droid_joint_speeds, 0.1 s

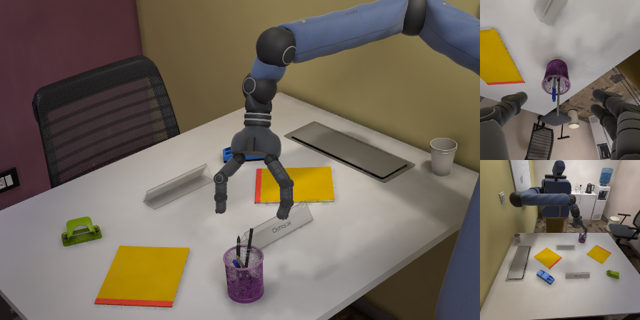R joints 99 14 -88 104 -65 26 -26, 593 240 940, -30 41 -86, -83 -56 3, 118, tips 0 -71 176, 15 69 178, -15 69 178. Torso joints 544. Camera -449 1100 1827, 68 -54 -49, -65 -76 -6

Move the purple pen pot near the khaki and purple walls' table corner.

[-0.02, -0.03, -0.03, 0.13, 0.02, -0.32, 0.22, 0.23, 0.000, 0.000, 0.000, 0.000, 0.000, 0.000, 0.000, 0.000, 0.000, 0.000]
